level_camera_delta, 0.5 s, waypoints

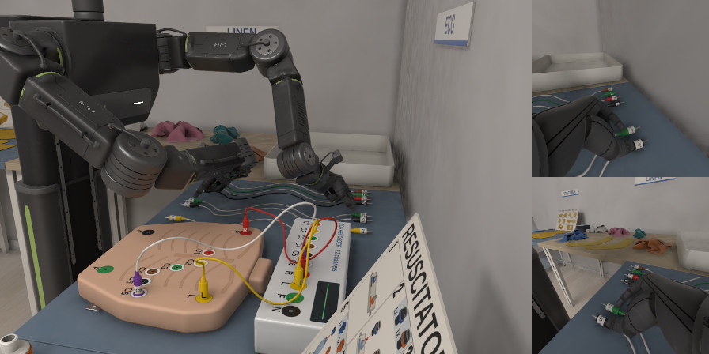R -175 388 1095, -65 76 6, 9 0 100, 10, tips 13 24 105, 13 55 105, 5 37 62, -9 34 55, -18 33 50. L 213 387 1004, 63 76 -16, -24 0 -97, 10, tips 13 -23 104, 13 -55 105, 6 -36 63, -9 -34 55, -18 -33 50. Base. Camera 431, 0 30 95, 100 0 0

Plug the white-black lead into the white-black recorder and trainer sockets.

R488534496501513500500t500500500i500500500m500500500r500500500l500500500 L510534494500496498499t500501500i500500500m500500499r500500500l500500500 B500500500
